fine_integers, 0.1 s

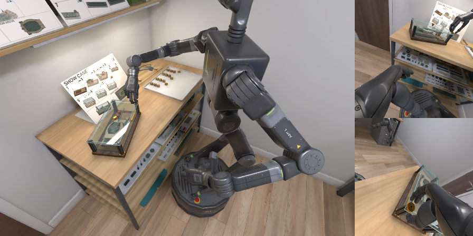R 449 -181 133, 2 3 -100, 21 98 4, 35, tips 15 21 124, 24 71 126, 6 71 125, -10 41 66, -21 39 59. L 153 258 55, -21 -72 -66, -97 9 21, 96, tips 15 12 123, 21 -106 124, 4 -106 125, -13 -107 122, -28 -104 102. Base. Camera 286 685 804, -8 -71 -70, -99 10 1
44937,-18135,13305,3232,31044,528,3471,1485,2141,12438,2352,7082,12564,588,7144,12502,-967,4055,6619,-2107,3881,5949,15277,25786,5462,16581,-16552,5141,9600,1505,1199,12309,2110,-10566,12424,400,-10619,12530,-1254,-10691,12154,-2813,-10437,10222,0,0,0

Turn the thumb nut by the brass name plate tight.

44964,-18151,13280,3231,31043,527,3292,1525,2322,12411,2353,7103,12547,688,7145,12504,-971,4065,6573,-2113,3902,6006,15291,25776,5464,16579,-16548,5141,9600,1502,1195,12310,2112,-10563,12424,400,-10617,12531,-1257,-10692,12153,-2815,-10435,10223,5,-3,2
